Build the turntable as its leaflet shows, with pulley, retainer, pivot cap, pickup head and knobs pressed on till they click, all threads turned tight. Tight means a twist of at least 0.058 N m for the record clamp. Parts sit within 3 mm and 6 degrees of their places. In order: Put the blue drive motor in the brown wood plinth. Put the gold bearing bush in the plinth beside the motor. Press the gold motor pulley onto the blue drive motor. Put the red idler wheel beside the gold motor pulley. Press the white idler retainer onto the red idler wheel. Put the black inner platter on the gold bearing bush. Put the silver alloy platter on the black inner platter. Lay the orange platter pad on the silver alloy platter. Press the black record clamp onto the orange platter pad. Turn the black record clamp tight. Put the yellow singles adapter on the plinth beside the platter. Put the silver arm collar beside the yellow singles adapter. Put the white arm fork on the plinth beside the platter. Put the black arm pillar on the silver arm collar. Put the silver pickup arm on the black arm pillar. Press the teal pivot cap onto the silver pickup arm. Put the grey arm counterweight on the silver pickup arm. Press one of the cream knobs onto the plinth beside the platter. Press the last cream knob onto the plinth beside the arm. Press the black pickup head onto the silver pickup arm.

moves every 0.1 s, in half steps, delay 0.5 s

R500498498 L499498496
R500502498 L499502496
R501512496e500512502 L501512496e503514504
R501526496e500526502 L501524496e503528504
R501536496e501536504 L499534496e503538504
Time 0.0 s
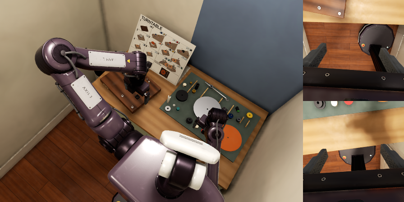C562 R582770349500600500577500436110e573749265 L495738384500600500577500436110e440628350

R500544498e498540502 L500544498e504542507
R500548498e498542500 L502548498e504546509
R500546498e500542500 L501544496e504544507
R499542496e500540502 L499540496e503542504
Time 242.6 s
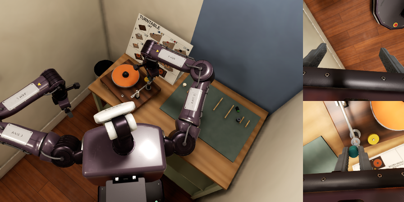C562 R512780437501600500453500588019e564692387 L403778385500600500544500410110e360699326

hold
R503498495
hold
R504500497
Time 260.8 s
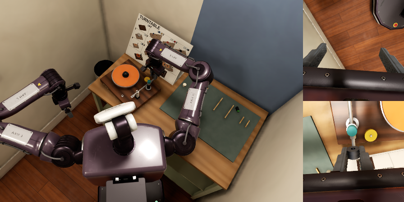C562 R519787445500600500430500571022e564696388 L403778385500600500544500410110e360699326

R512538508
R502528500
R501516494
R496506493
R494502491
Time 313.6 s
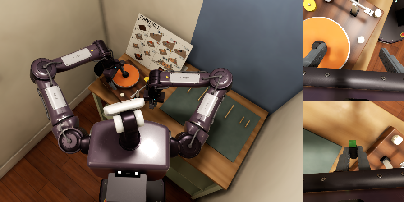C562 R515791399500600500400500509015e584695379 L470782432534593486461500408110e400694381

R400484487500506500500e400478497 L527500513499510496500
R408484490e410478489 L520500508499508496500
R429488492502504502500 L515500505500506498500
R452492493 L513498506500504498500
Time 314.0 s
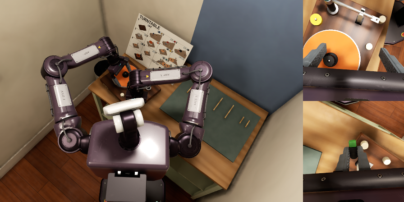C562 R492788397500600500401500514015e563693386 L477782437537590479451500413110e410696387

R477494496 L513498504
hold
L502498498500500500500
hold
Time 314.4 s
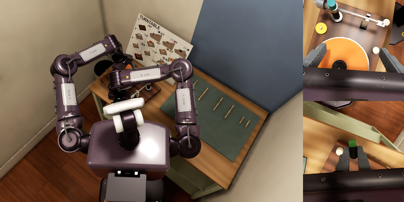C562 R471785395501600500402501518015e542690386 L482782440539589474445500417110e419697390

hold
hold
hold
R506500497 L504500497
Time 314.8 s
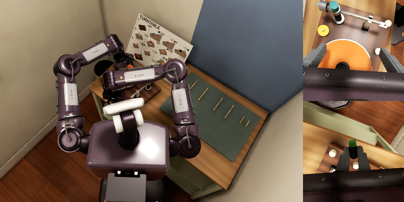C562 R466784394500600500402500519015e536690386 L484782441539588474444500417110e422698391

R508500498
hold
hold
hold
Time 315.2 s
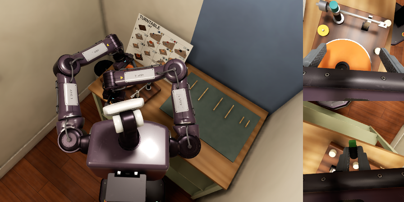C562 R466784394500600500402500519015e536690386 L483782441539588474443500417110e422698390

hold
B500502497
B501506487
B503513474
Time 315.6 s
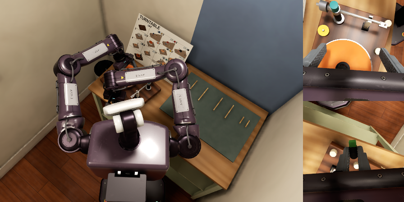C562 R467784394500600500402500519015e536690386 L484782441539588474444500417110e422698391

B505520461
B506526450
B507530440
B509534433
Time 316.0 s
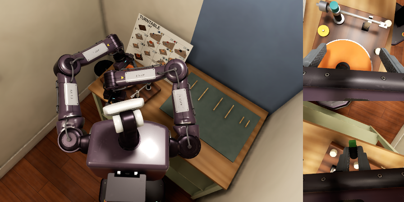C562 R467784394500600500402500519015e536690386 L484782441539588473443500418110e422698391

B510536429
B510537427
B509536427
B509535430
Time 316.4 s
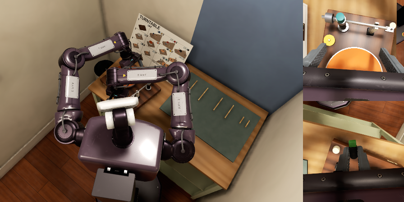C562 R470784400500600500405500532015e538690382 L493783444535588468433500426110e425698400

B508532435
B507528443
B505523453
B504517465
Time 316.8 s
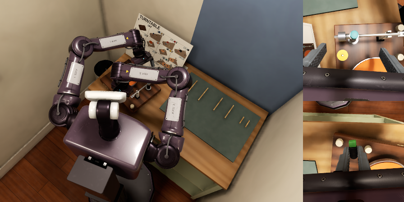C562 R476784407500600500415500552015e539690376 L509783445527588461418500443110e432698417

B503511478
hold
hold
hold
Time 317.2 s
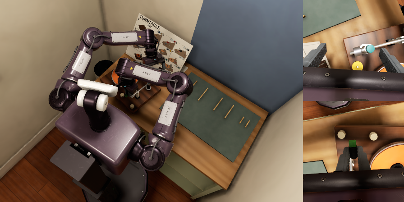C562 R483784412500600500426500567015e539690369 L522783444519588457409500459110e442698431

hold
hold
hold
hold
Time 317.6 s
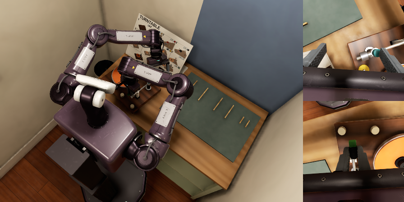C562 R486784414500600500430500571015e538690367 L526783443517588456407500464110e447698436

hold
hold
hold
R503510495500502500500 L501506496
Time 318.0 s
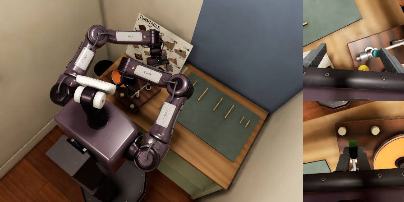C562 R486784413500600500430500571015e538690367 L526782442517588456407500464110e447698436

R507522495 L503512493
R505528495500502500500 L504516491
R503526495 L504514491
R499520496 L501508494
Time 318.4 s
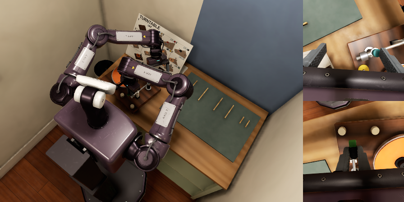C562 R486784413500600500430500571015e538690367 L526783442517588456407500464110e447698436

R499514496
R500512498 L499498496
R502510498
R501506496
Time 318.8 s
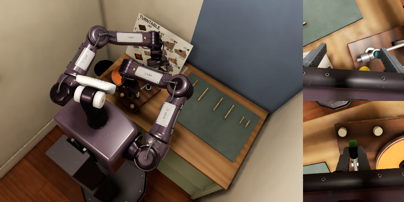C562 R487789413500600500431500572015e539692368 L527785442517588456407500464110e447699436

hold
hold
hold
hold
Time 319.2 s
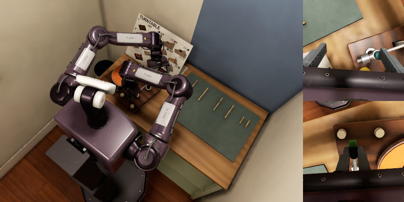C562 R486793413500600500431500572015e539695368 L527786442517588456407500464110e447700436

hold
hold
L499508496500502500500
L499516494
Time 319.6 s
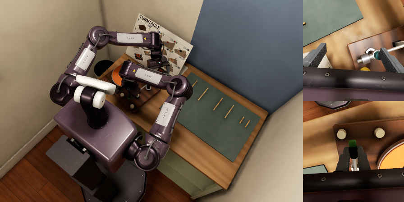C562 R486793413500600500431500572015e539695369 L527786442517588456407500464110e448700436

R502508498 L499512494500502500500
R502516498
R502522498
R502524498
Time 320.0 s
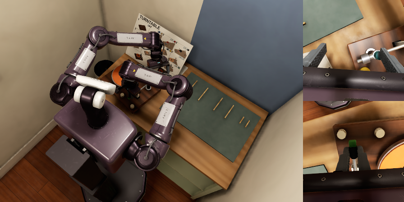C562 R486793413500600500431500572015e539695369 L527786442517588456407500464110e448700436

R502522498
hold
hold
hold
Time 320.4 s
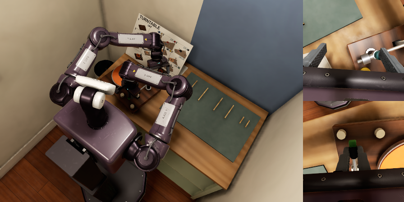C562 R486794413500600501431500572015e539695369 L527787441516588456406500466110e449700435

hold
hold
hold
hold
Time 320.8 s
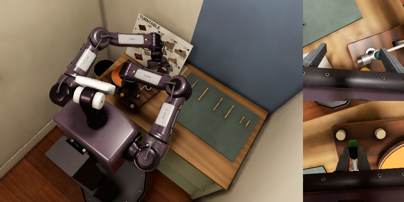C562 R486795413501600501431500572015e538696369 L527787441516588456406499466110e449701435

hold
hold
hold
hold
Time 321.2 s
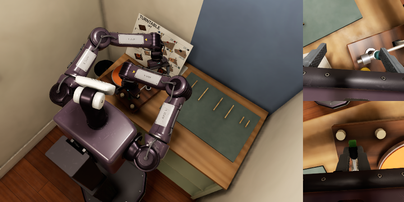C562 R486795413501600501431500572015e538696369 L527787441516588455406499466110e449701435

hold
hold
hold
hold
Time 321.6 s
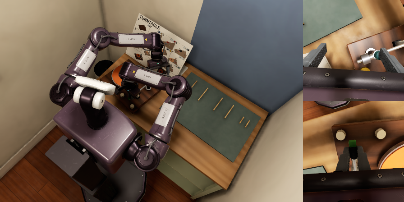C562 R486795413501600501431500572015e538696369 L527787441516588455406499466110e449701435

hold
hold
hold
hold
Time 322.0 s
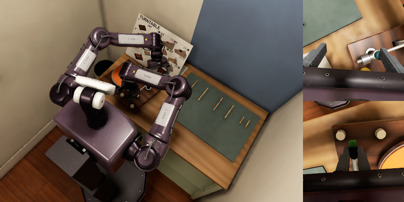C562 R486795413501600501431500572015e538696369 L527787441516588455406499466110e449701435

hold
hold
hold
hold
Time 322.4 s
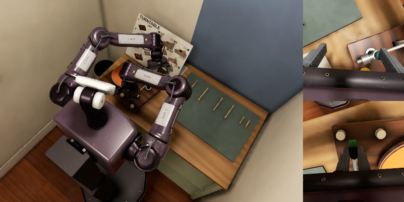C562 R486796413501600501431500572015e538696369 L527787441516588455406499466110e449701435

hold
hold
hold
hold
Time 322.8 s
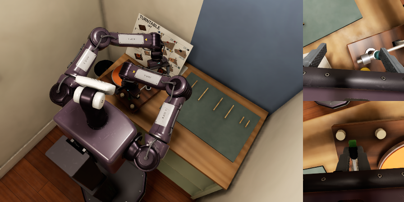C562 R486796413501600501431500572015e538696369 L527787441516588455406499466110e449701435

hold
hold
hold
hold
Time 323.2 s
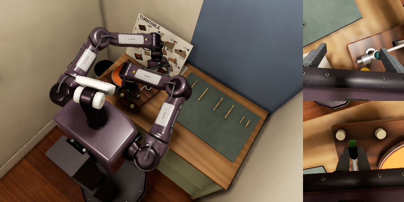C562 R486796413501600501431500572015e538696369 L527787441516588455406499466110e449701435

hold
hold
hold
hold
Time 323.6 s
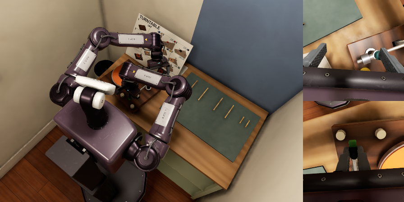C562 R486796413501600501431500572015e538696369 L527787441516588455406499466110e449701435

hold
hold
hold
hold
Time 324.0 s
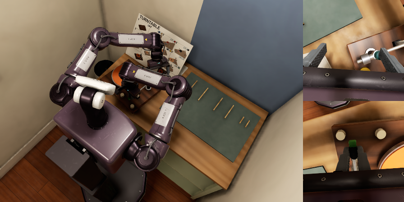C562 R486796413501600501431500572015e538696369 L527787441516588455406499466110e449701435

hold
hold
hold
hold
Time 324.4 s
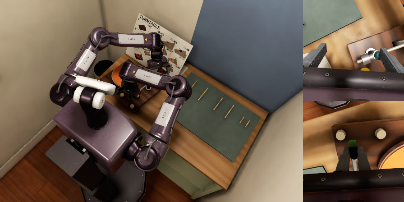C562 R486796413501600501431500572015e538696369 L527787441516588455406499466110e449701435

hold
R501500496
R501492496498500502510
R499490496
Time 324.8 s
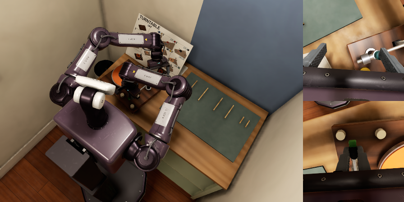C562 R486796413501600501431500572015e538696369 L527787441516588455406499466110e449701435

hold
hold
hold
hold
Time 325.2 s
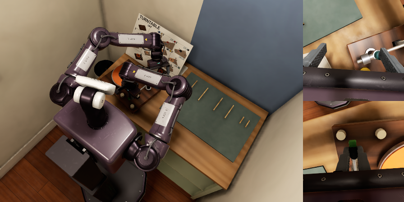C562 R487795413501600500431500572015e538696369 L527787441516588455406499466110e449701435

R502496498
R502476498
R500456498 L499508496
R494446491 L499498496
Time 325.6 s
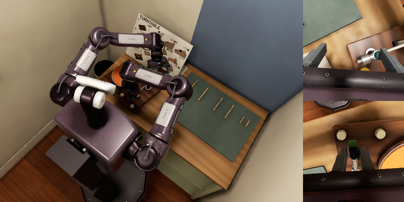C562 R486794413500600500431500572025e539696369 L527787441516588455406499466110e449700435

R486442480 L498482498
R476440462e492452481 L494460501
R465440448e485442476 L487442507
R462442442e490456480 L467430517
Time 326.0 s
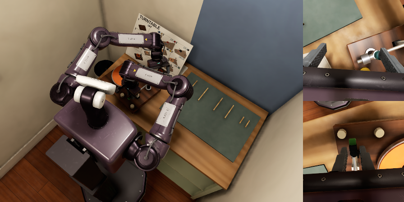C562 R487791413500600500431500572025e539695368 L527787441516588455406499466110e449700435

R463446446e490462480 L451422530
R471458459e486462478 L446422537
R482472471e489474486 L448428535
R493486485 L459442529
